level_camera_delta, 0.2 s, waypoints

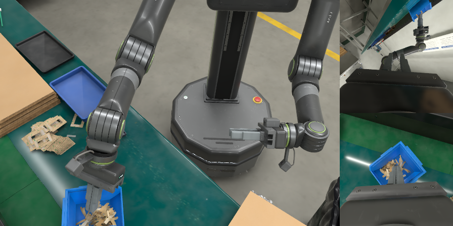R -177 739 315, -22 85 -48, -91 0 42, 0. L 178 729 513, -100 0 4, -3 -67 -74, 20. Camera 814, 0 78 62, 100 -1 0

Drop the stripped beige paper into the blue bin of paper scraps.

R500500500500500500540 L500500500500500500500
